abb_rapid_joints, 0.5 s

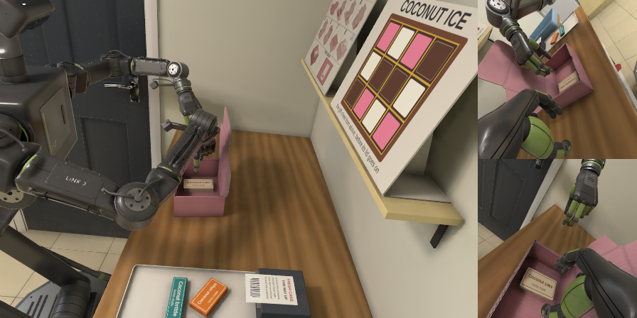R joints 69 13 -59 83 80 -77 -22, 485 68 131, -1 1 -100, 10 99 1, 61, tips 15 9 124, 24 84 125, 6 85 126, -10 39 63, -22 40 57. L joints 77 73 -72 105 108 -63 -54, 461 292 145, 20 4 -98, -23 97 -1, 45, tips 15 -17 124, 23 -77 126, 7 -77 125, -10 -40 66, -21 -39 59. Torso joints 409. Base. Camera 445 -849 706, 16 84 -51, 99 -13 10
T_ROB_R: MoveAbsJ [69.2,12.5,-59.0,83.4,80.0,-77.5,-22.4], vmax, fine, tool0;
T_ROB_R: g_MoveTo 60.9;
T_ROB_R: Set_thumb [15.1,8.6,124.3];
T_ROB_R: Set_index [24.0,84.3,125.3];
T_ROB_R: Set_middle [6.4,84.7,125.6];
T_ROB_R: Set_ring [-9.8,39.0,63.4];
T_ROB_R: Set_little [-21.8,40.0,57.4];
T_ROB_L: MoveAbsJ [76.7,73.2,-71.5,104.7,108.4,-63.1,-53.7], vmax, fine, tool0;
T_ROB_L: g_MoveTo 45.3;
T_ROB_L: Set_thumb [14.7,-16.5,124.3];
T_ROB_L: Set_index [23.2,-76.5,125.8];
T_ROB_L: Set_middle [6.7,-77.2,125.3];
T_ROB_L: Set_ring [-9.7,-39.8,66.4];
T_ROB_L: Set_little [-21.1,-39.4,59.2];
Set_torso [409.2];
Set_base [0.0,0.0,0.0];

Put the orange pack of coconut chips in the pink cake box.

T_ROB_R: MoveAbsJ [65.8,31.9,-54.9,105.9,72.4,-78.7,-3.4], vmax, fine, tool0;
T_ROB_R: g_MoveTo 61.4;
T_ROB_R: Set_thumb [15.2,8.7,124.3];
T_ROB_R: Set_middle [6.3,84.6,125.6];
T_ROB_R: Set_ring [-10.0,40.0,65.2];
T_ROB_R: Set_little [-21.3,39.2,59.2];
T_ROB_L: MoveAbsJ [76.6,73.3,-71.5,104.6,108.5,-63.1,-53.8], vmax, fine, tool0;
T_ROB_L: g_MoveTo 45.0;
T_ROB_L: Set_thumb [14.7,-16.7,124.3];
T_ROB_L: Set_index [23.2,-76.7,125.8];
T_ROB_L: Set_middle [6.6,-77.1,125.3];
T_ROB_L: Set_ring [-9.7,-39.7,66.1];
T_ROB_L: Set_little [-20.9,-39.4,59.3];
Set_base [0.0,-0.1,0.0];
